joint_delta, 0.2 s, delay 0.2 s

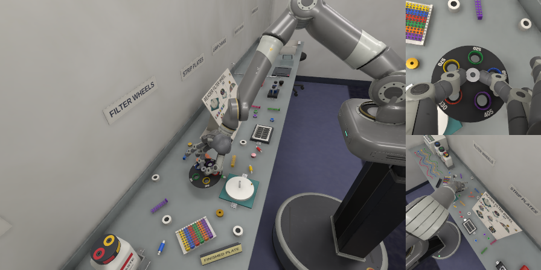R joints 22 52 44 112 77 -12 -34, 657 232 113, 41 40 -82, 76 -64 6, 15, tips 0 -22 175, 30 99 175, 0 17 177, -30 99 175. Torso joints 844. Camera 431 757 744, 30 -72 -62, -95 -31 -9

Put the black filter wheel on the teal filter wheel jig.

R562547623581394262813485t500523490i500500500m500466482r500500500
